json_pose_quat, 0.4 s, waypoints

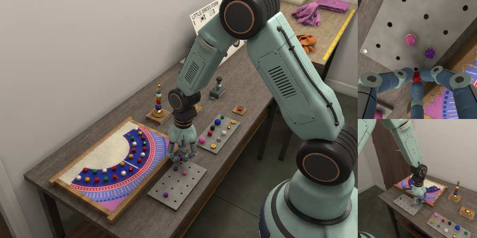R 347 -182 842, -1 1 -100, 96 -28 -1, 11, tips 0 -15 145, 11 6 144, -12 6 144. Base. Camera 244 612 1646, 11 -77 -62, -98 -18 5
{"arm": {"position": [0.347, -0.182, 0.842], "rotation": [0.007, -0.799, -0.601, 0.002], "gripper": 0.011, "thumb": [0.000, -0.015, 0.145], "index": [0.011, 0.006, 0.144], "middle": [-0.012, 0.006, 0.144]}, "base": [0.000, 0.000, 0.000]}

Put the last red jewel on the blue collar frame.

{"arm": {"position": [0.410, -0.207, 0.879], "rotation": [0.005, -0.787, -0.617, 0.002], "gripper": 0.000, "thumb": [0.000, -0.012, 0.144], "index": [0.006, 0.004, 0.142], "middle": [-0.008, 0.005, 0.142]}}
